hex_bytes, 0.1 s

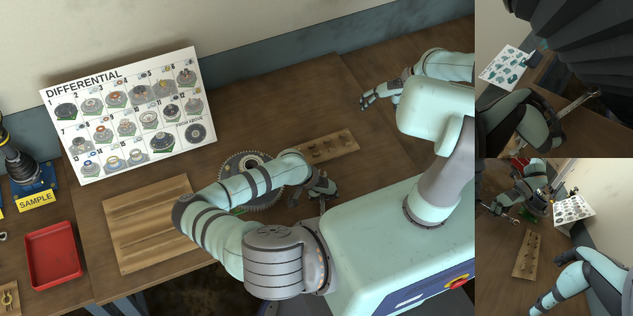R 383 1027 787, -1 100 0, -99 -1 15, 81, tips 13 -8 104, 18 86 105, 4 86 105. L 221 1159 572, 2 100 3, -100 2 -2, 4, tips 15 -26 90, 15 -48 92, 5 -37 54. Base. Camera 1180, -1 85 52, 100 1 0

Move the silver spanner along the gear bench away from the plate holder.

7FD7FC80180080080001A8008008008008008008008008007967AB7F780F7F68E9FE4800800800800800800800800800800800800
